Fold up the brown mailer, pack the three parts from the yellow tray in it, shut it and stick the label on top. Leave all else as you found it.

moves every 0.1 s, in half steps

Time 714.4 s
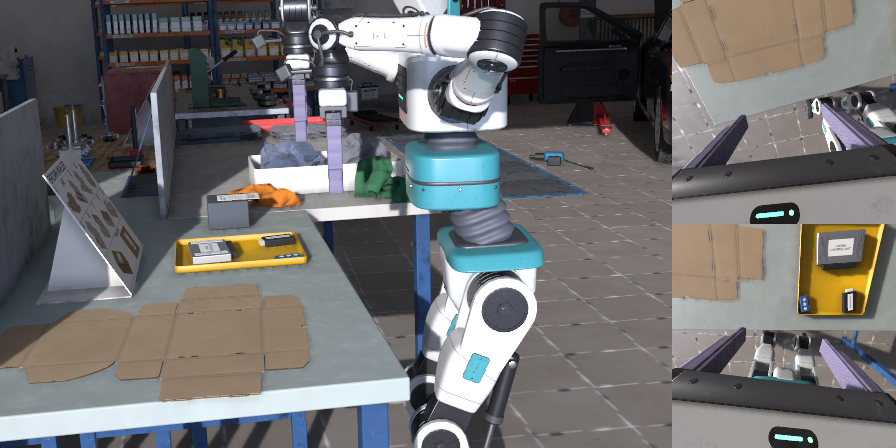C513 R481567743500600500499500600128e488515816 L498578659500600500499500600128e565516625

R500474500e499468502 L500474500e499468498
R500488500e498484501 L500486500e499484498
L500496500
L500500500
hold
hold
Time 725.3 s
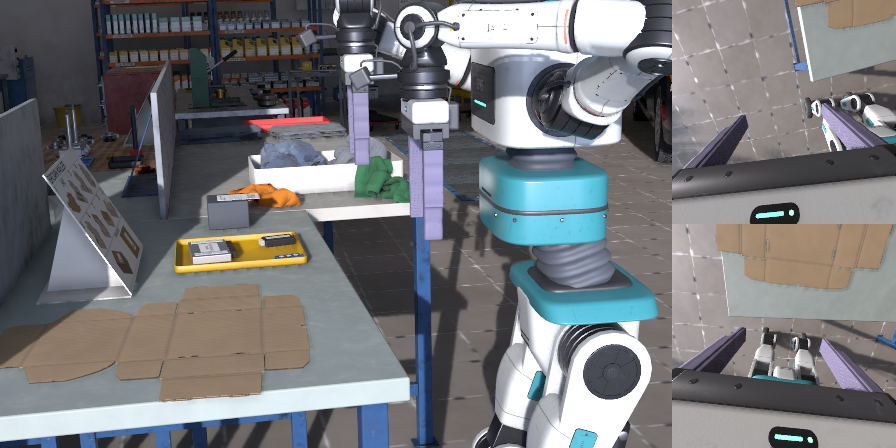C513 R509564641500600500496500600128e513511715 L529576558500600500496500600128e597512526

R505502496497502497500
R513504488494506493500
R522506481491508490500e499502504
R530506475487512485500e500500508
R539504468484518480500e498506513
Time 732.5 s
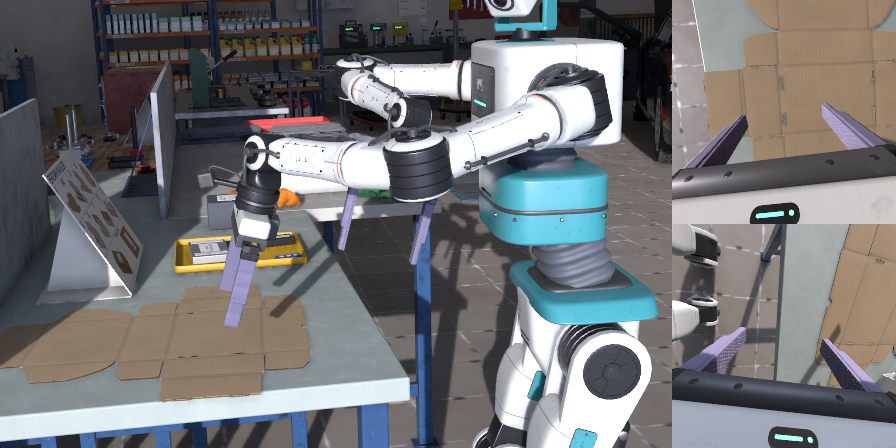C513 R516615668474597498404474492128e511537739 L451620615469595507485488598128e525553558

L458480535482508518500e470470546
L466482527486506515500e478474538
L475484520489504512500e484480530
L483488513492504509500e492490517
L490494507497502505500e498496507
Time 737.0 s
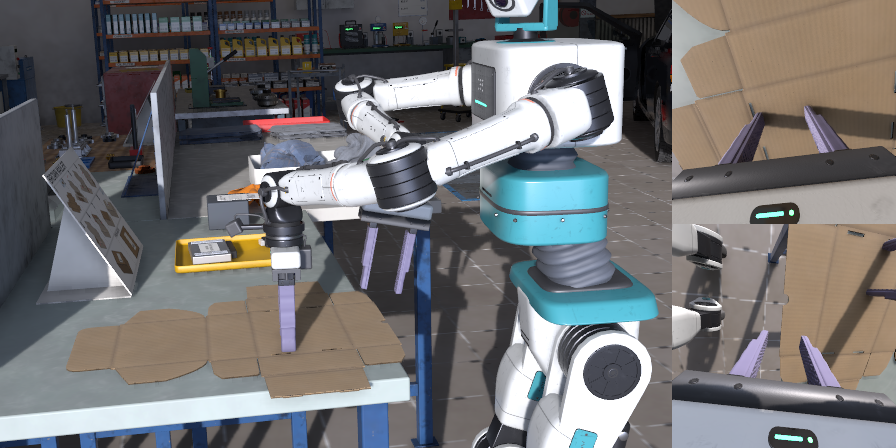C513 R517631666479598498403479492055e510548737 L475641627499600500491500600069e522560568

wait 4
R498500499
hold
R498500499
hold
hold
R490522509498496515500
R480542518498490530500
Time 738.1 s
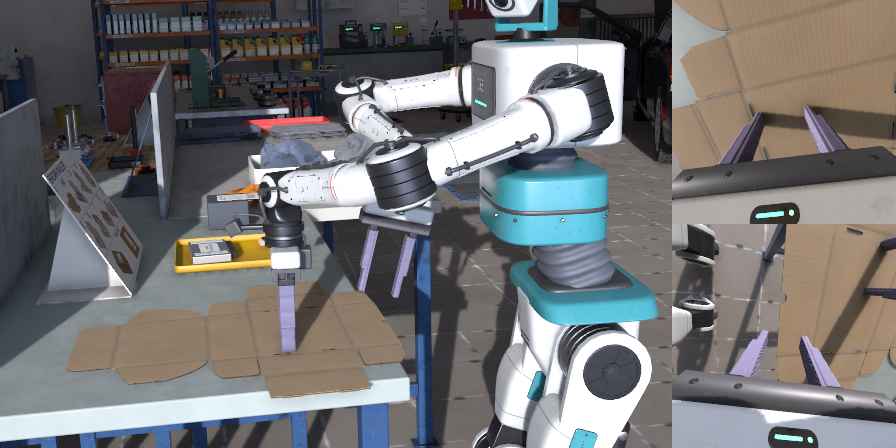C513 R516633666475597497404475491055e510548737 L475641627499600500491500600069e521560568

R478546517496490530500
R474540510497494524500
R471526502500496513500
R470508498
R480490497500500500500
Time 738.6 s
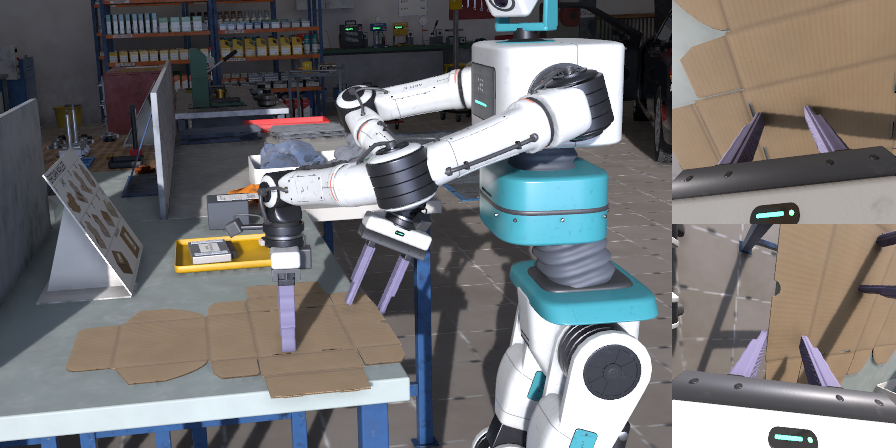C513 R509641668459591494410458486055e511554738 L475641627499600500491500600069e521560568

R491480498
R489472499
R487468498
R482464497e497468503
R478460496
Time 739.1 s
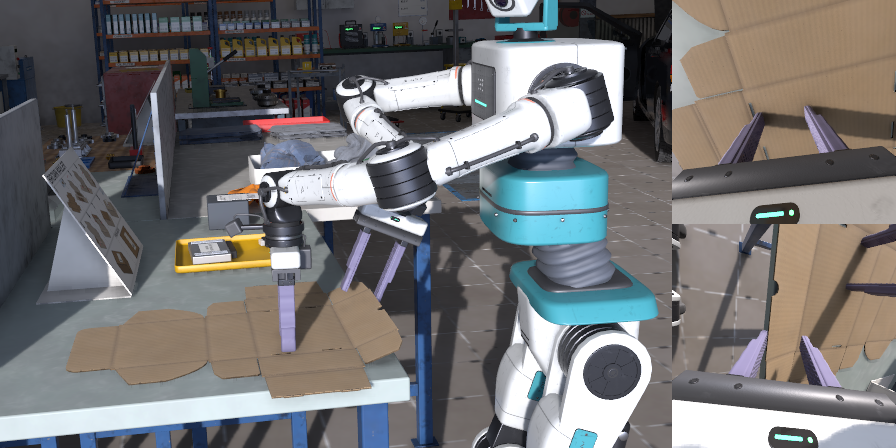C513 R507633669459591494410459486056e511548740 L475641627499600500491500600069e522560568

R471458494
R466458491499500502484
R462464490
R458472491
R448478492
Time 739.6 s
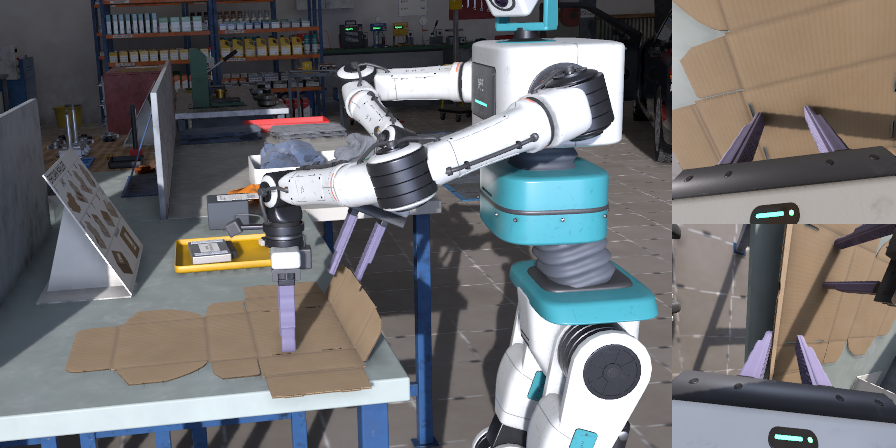C513 R499624667459591493410458486040e511541741 L475641627499600500491500600069e522560568

R441486492
R437498491
R437510491
R444522493
R453532495
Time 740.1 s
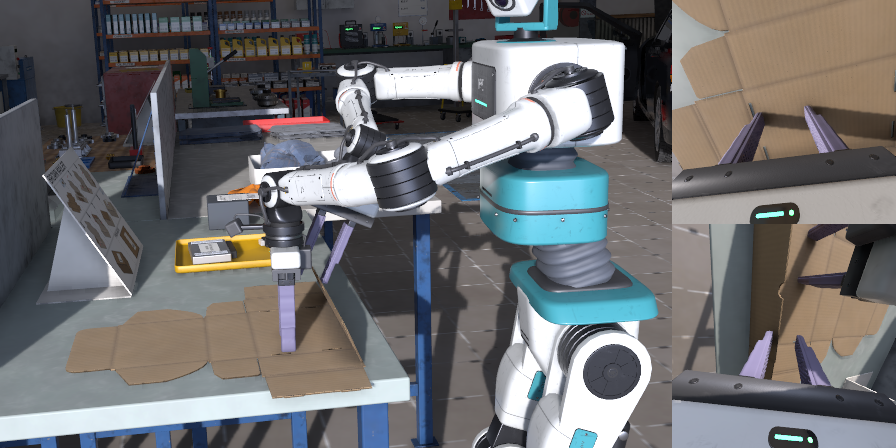C513 R484625665459591493410458486040e511541741 L475641627499600500491500600069e522560568

R462540497
R465538496
R474534497e497510488
R480534497 Le500502500
R480538497 L510520497
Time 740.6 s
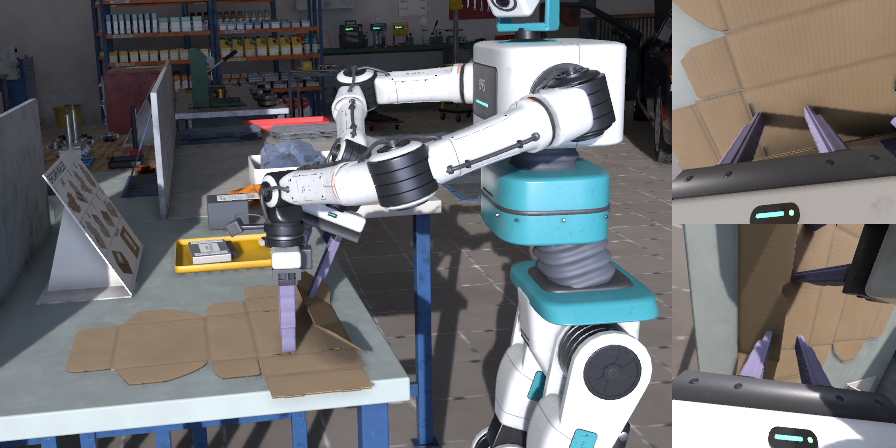C513 R478630664459591493410458486040e510543739 L475641627498600500491500600069e521560568

R483540499
R485536498
hold
hold
hold
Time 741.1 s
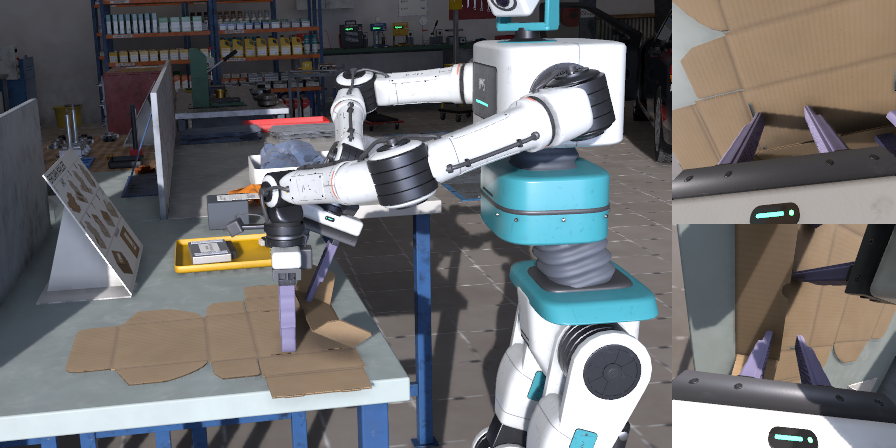C513 R477632663459591494410459486039e510544738 L475641627498600500491500600069e521559568

hold
hold
hold
R496516499
R498500501
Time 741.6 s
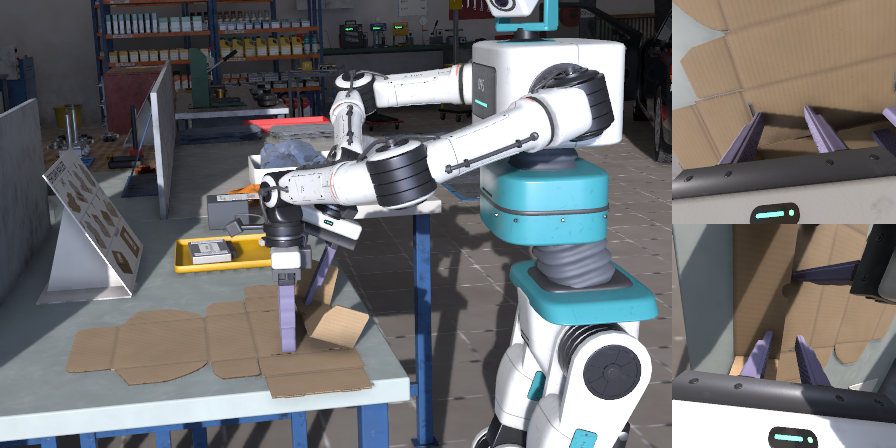C513 R477633663459591493410458486039e510545737 L475641627498600500491500600069e521559568

R502480501
R502450501
R500422500500506500500
R494412502493532492500
R487418504487560483540
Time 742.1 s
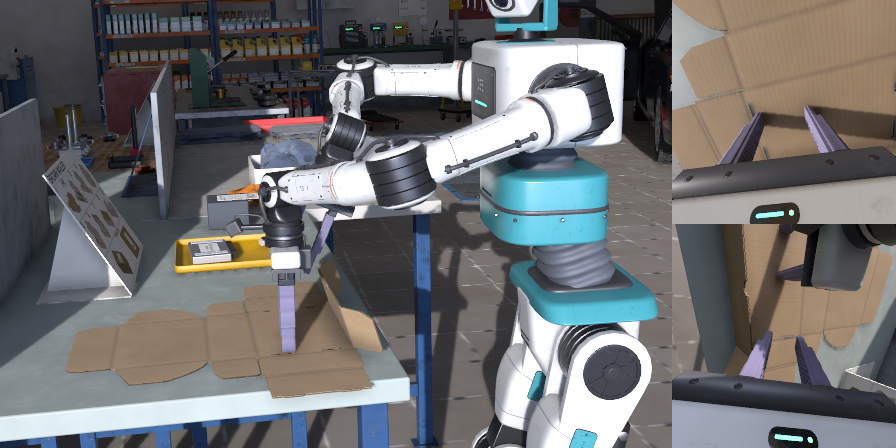C513 R477616664462592497408462503040e511538739 L475641627499600500491500600069e521559568

R461454518486572479500
R438494529486574479500e496506487
R425522536484576480500e496518487
R423532537484574480500e494526479
R425538536484574480500
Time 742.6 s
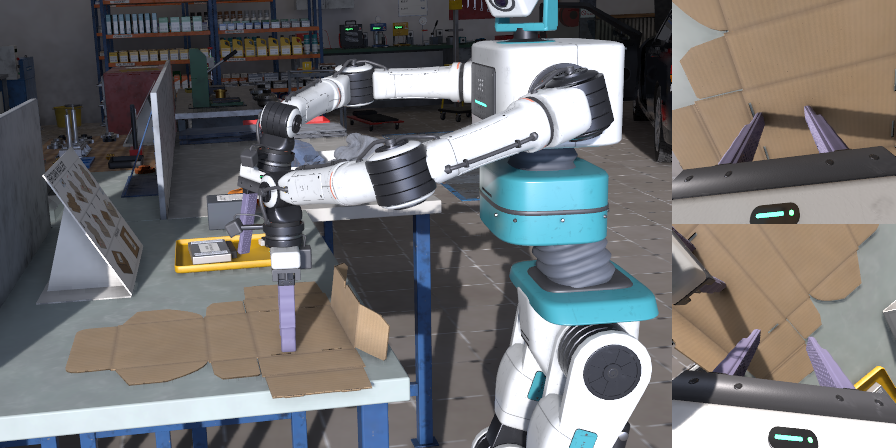C513 R459617673483598503428485568080e509540735 L475641627499600500491500600069e521559568

R427538536484572482500
R436542531487566483500
R445544526487562485500
R458556519488552489500
R474574512489540499500
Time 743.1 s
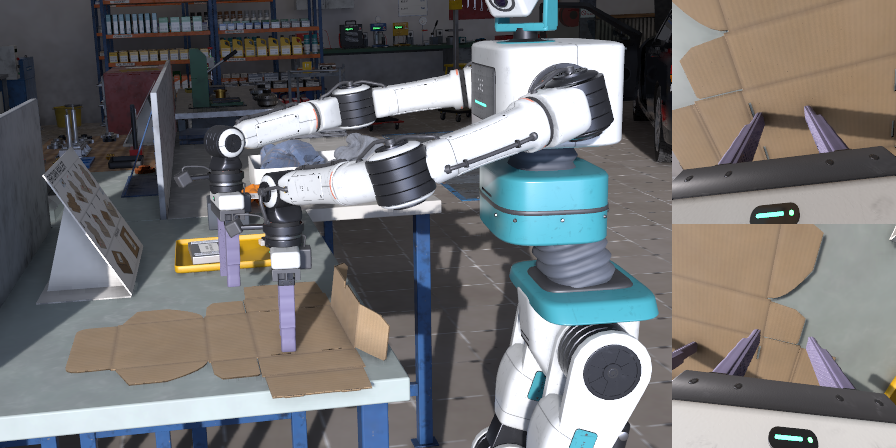C513 R445630679499600496477504597080e508550722 L475641627499600500491500600069e521559568

R488566503493524504500
R496534501497510505500
R498508499
hold
hold
hold
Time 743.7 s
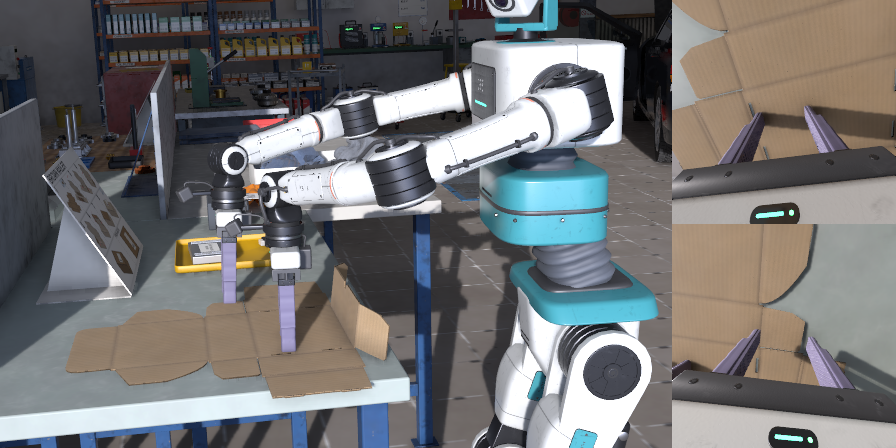C513 R444637680495600494485506599080e509555723 L475641627499600500491500600069e521559568

R493516498502498493500
R491528496503496489500
R496526495
R499516496
R499510490500500500500
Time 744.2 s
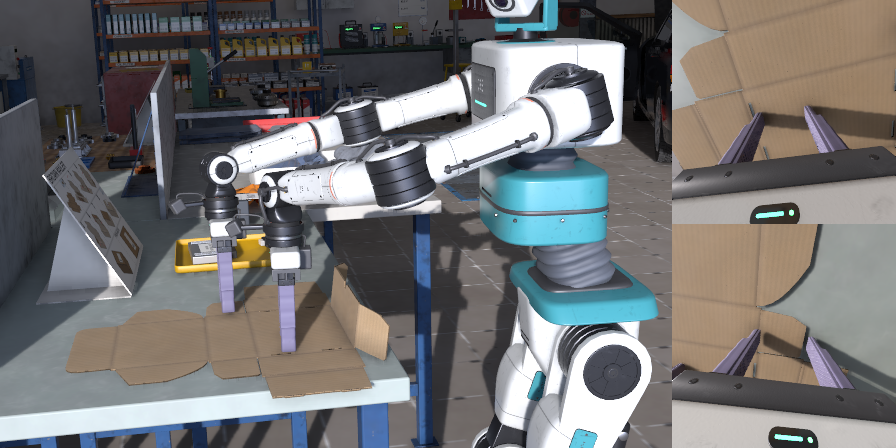C513 R443641679501600495483505598080e510558712 L475641627499600500491500600069e521559568

R502504479
R502496479
R500486487
R500474487
R501466483494500500500
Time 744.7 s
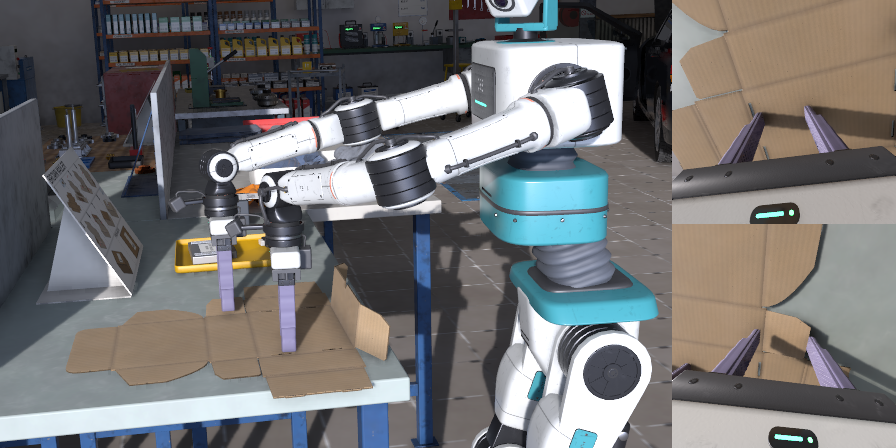C513 R443638677501600496484504599080e510556710 L475641627499600500491500600069e521559568

R502462479491500498500
R502464479489500497500
R499478496487498498500e498488528
R497496520484498496500e502496541
R495526526480500497500
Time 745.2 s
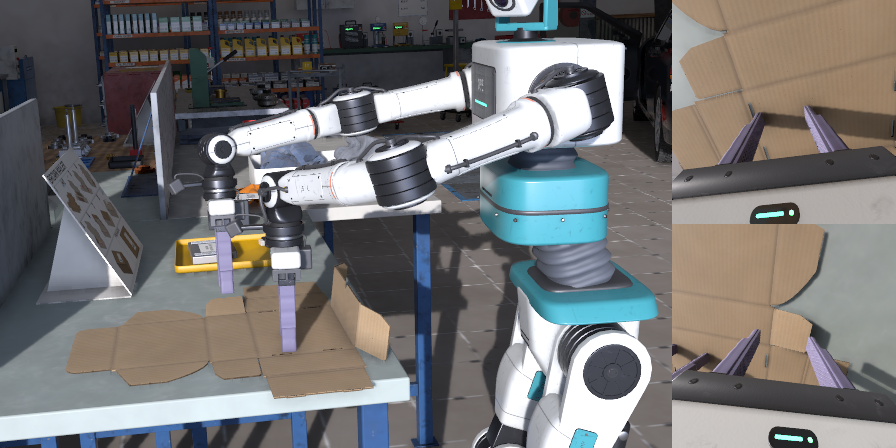C513 R443631677502599486483514598080e509553718 L475641626499600500491500600069e521559568

R495548518478502496500
R499538498482500497500
R502512479489500497500
R500488479491500498500
R500474485491500498500
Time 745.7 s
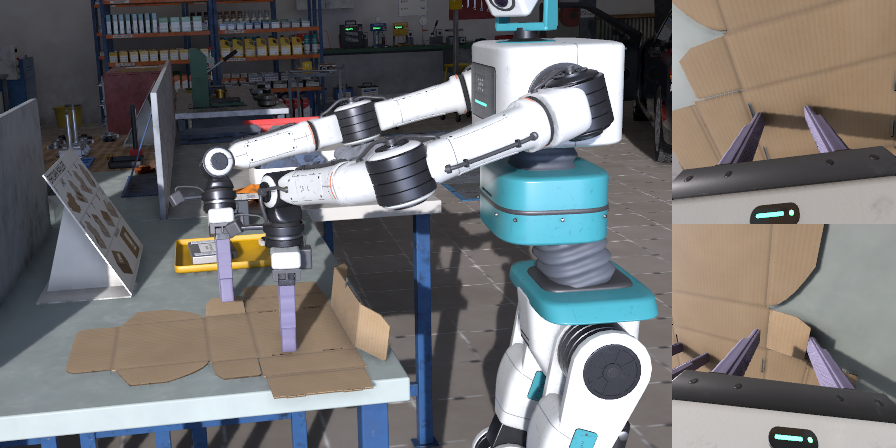C513 R443637677505596472484528595080e510558719 L475641626499600500491500600069e521559568

R502464479489500499500
R504458472489500499490
R504462463
R505470461496500499478
R507480454
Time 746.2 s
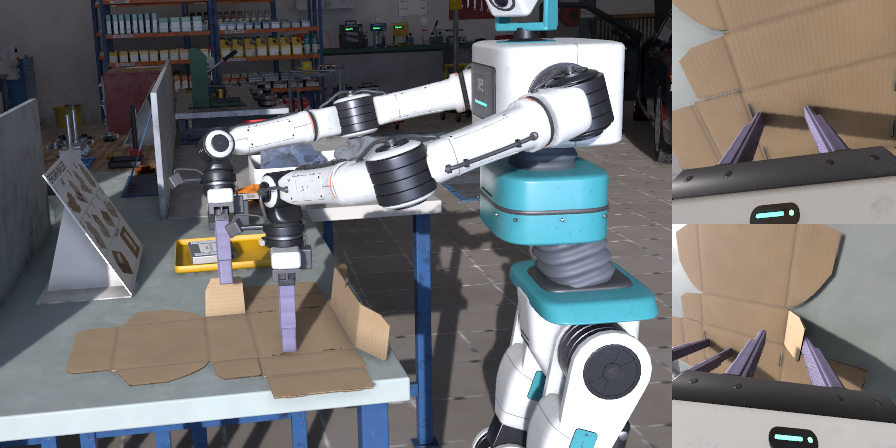C513 R444627670505594466484534593058e509555722 L475641626499600500491500600069e521559568

R505490453500500500487
R505504453
R505518453
R506532455498500499500
R504540457496500499500
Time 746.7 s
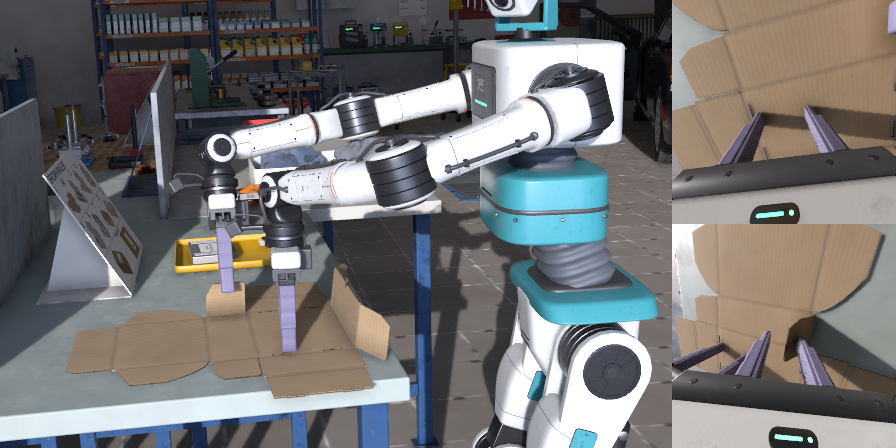C513 R447629658506594466484535593045e509556713 L475641626499600500491500600069e521559568

R503544468496500499500
R502542479496500499500
R499534490
R499526496 L508518498
R498516501 L508498498
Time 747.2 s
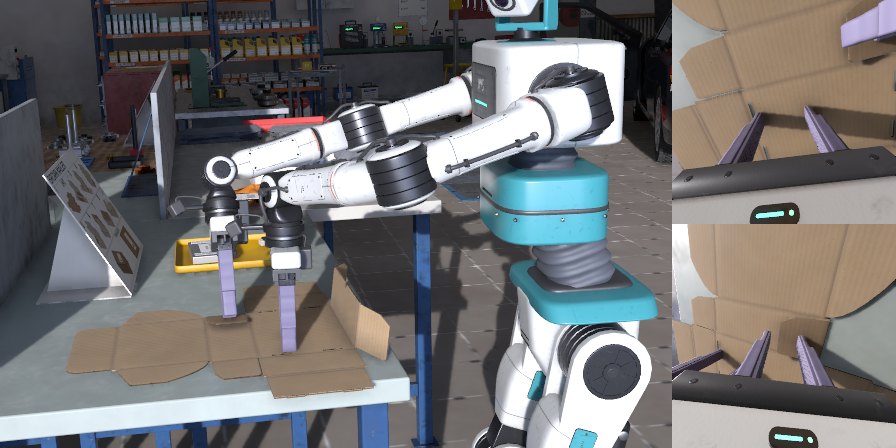C513 R447637652506593463485538591045e512559702 L475641626499600500491500600069e521559568

L505474496
R498514501 L483442478502498499500
L467426451504496499510
L451442431504494499500
L442466421504494499500
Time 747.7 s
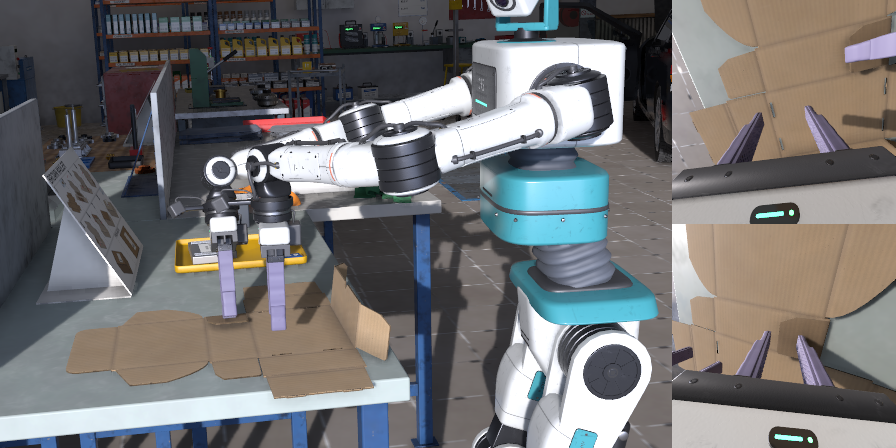C513 R447637652507593464485537592045e512559701 L470628617499600502489498599080e523553562

L436484417504494499500
L437500418502494501500
L453540439502494501500e501510502
L472576467e498526513
L488562487
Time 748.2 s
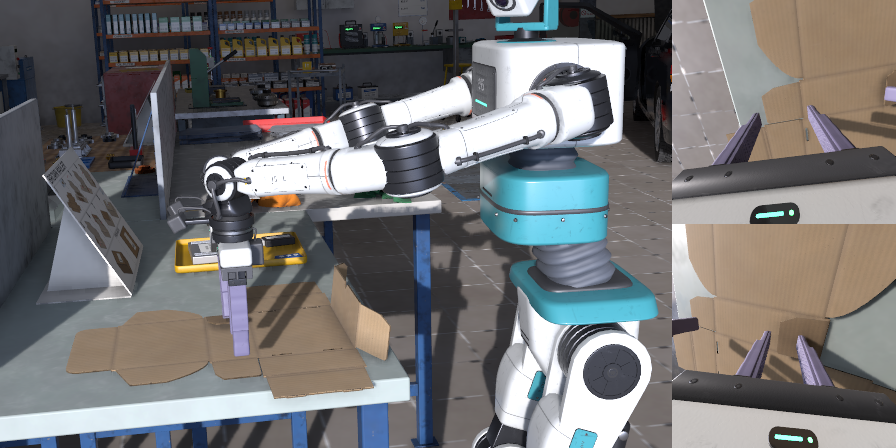C513 R447638652507593464485537592045e512559700 L458631599500600505484495599080e523555562

L495526497
hold
hold
hold
hold
hold
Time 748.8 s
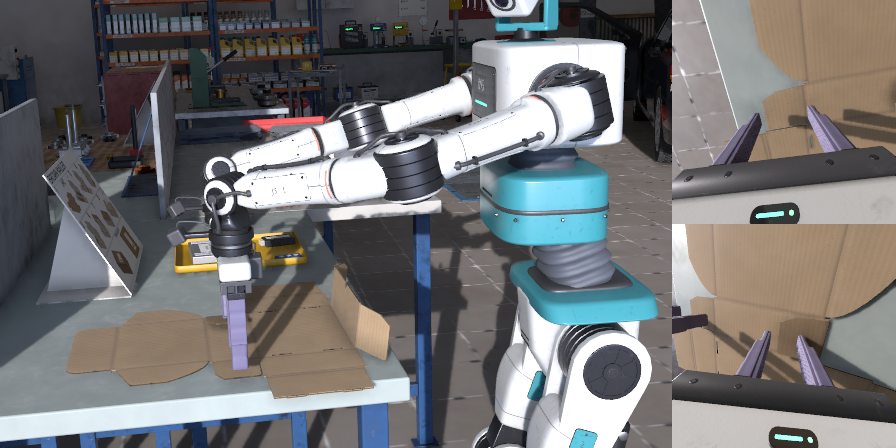C513 R447638652507593464485537592045e512559701 L457636599499600505484495599080e523556562

L496504499
hold
L498504501
hold
hold
L502516499500498500500
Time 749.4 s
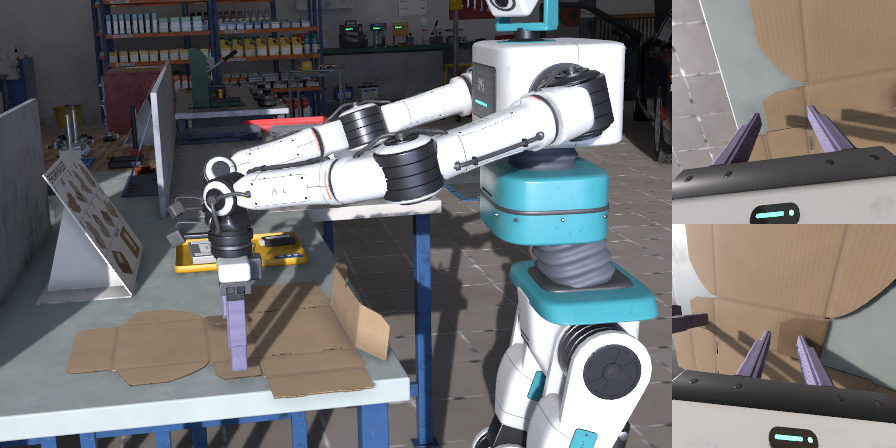C513 R447638652507593464485537592045e512559701 L457637599499600505484495599080e523556562

L504530499
L501528498
L498516501
L495508512
L495504520
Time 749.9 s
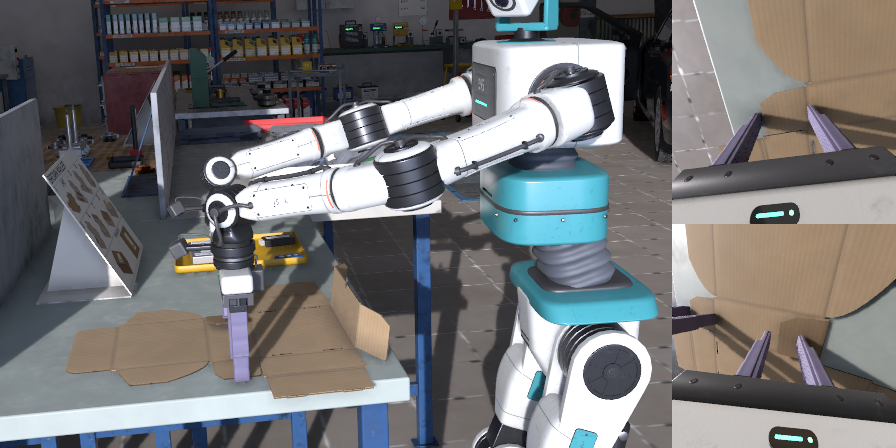C513 R447638652507593464485537592045e512559700 L457642600499600505483495598080e524559563

L495496520
L497486511502500499500
L496474514504500501500
L496466516506500500500
L496460522509500502500
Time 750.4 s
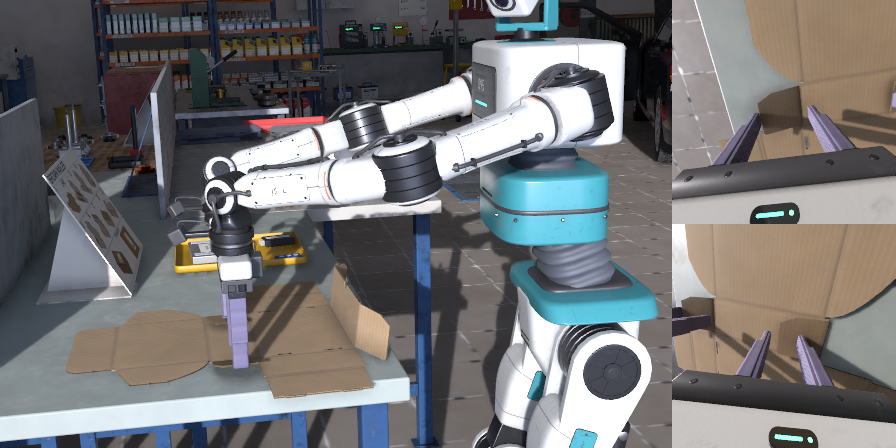C513 R447638652506593464485537592045e512559700 L457635601499600506482494598081e523557563

L496464522511500501500
L499480502515502502500
L503500480517502501500
L503530474520500503500
R500514500 L500548485522500504500e525524472
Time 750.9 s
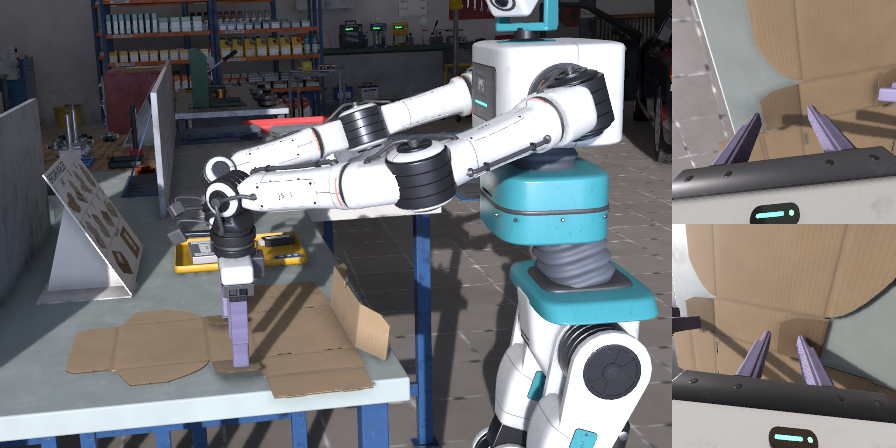C513 R447638652506593464485537592045e512559701 L457636599496598520483480596080e527558557

L497536503518500503500
L495508518511500501500
L495488520508500500500
L496474516511500501500
L494462523511500503500
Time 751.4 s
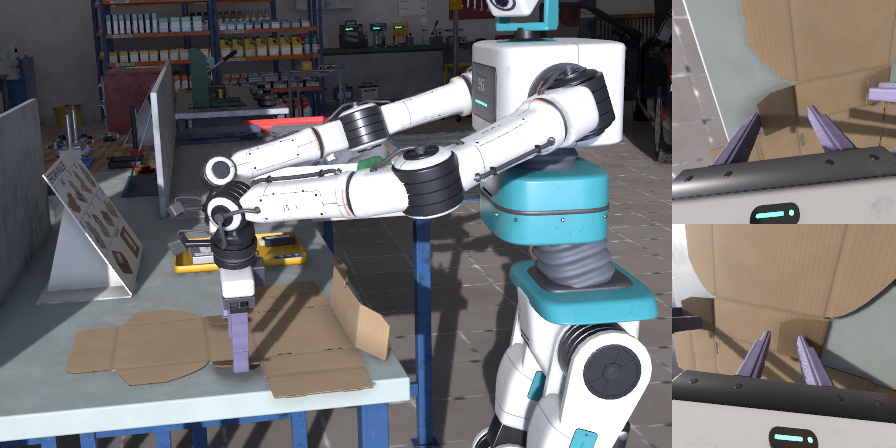C513 R447638652506593464485536592045e512559701 L457634601495595530483470594081e529560555

L494458529511500501489
L492462538
L493472540502500501478
L492482544
L491492546502500499465
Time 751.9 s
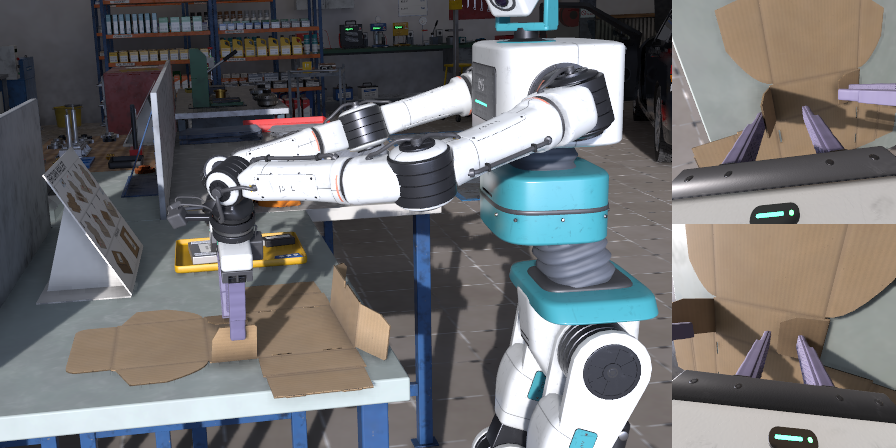C513 R447638652506593464485537592045e512559701 L455626611493594533483466593052e527557556

L491506548
L491520546
L490534545502500499500
L491542542504500501500
L494542531504500501500
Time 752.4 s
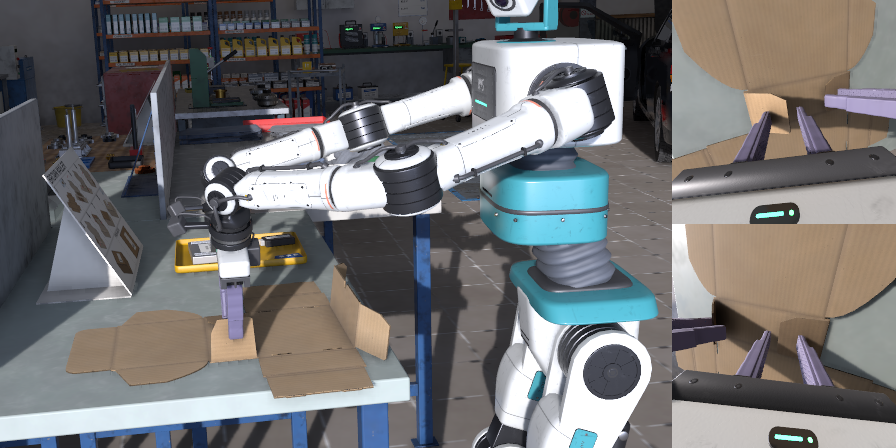C513 R447638652506593464485537592045e512559701 L453633623494593535484464592045e523561565

L495540518504500501500e496514516
L496534509
R500508500 L496526501
R500484500498502501500 L498518499
R500454500499506498500e486482575
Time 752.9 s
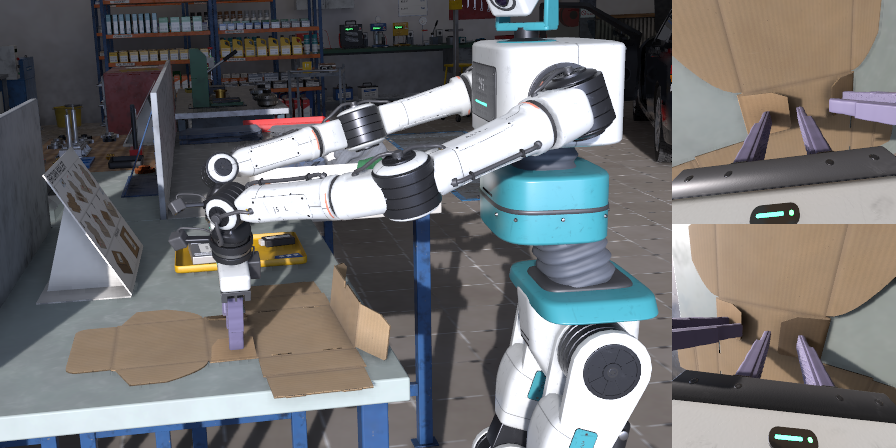C513 R447636652506593464485537592045e511559705 L453638625494593537484463591044e523563567

R498432501500508500540e487470564
R507436504502518499500e489472568
R516448512503532497500e497474584
R525458520505538496500
R529460521507540496500
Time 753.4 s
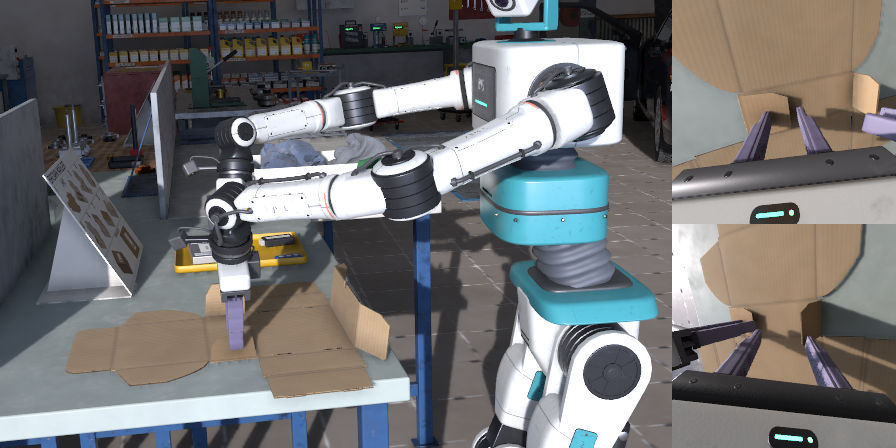C513 R452619656497594467510533594085e509551726 L453638625494593536483463592044e523563568

R544470529510548497500
R562484542510558497500
R578492554509564495500
R586492560513572494500e522468567
R594494564515576494500e519466551 L498498499
